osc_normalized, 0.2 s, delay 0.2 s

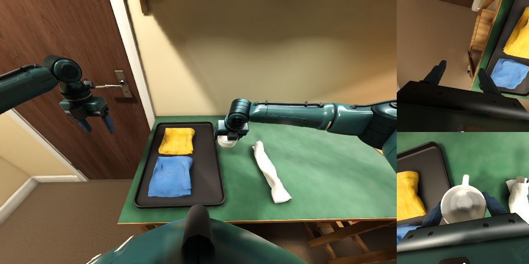R 543 -125 893, 41 0 -91, -1 -100 0, 87. L 491 360 985, 0 2 -100, -2 -100 -2, 75. Base. Head 0 42. Camera 113 0 1310, 74 0 -67, 0 -100 0

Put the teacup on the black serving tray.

[0.171, 0.133, 0.001, 0.000, 0.000, 0.000, -0.48, 0.000, 0.000, 0.000, 0.000, 0.000, 0.000, -0.37, 0.000, 0.000, 0.000, 0.000, 0.000]
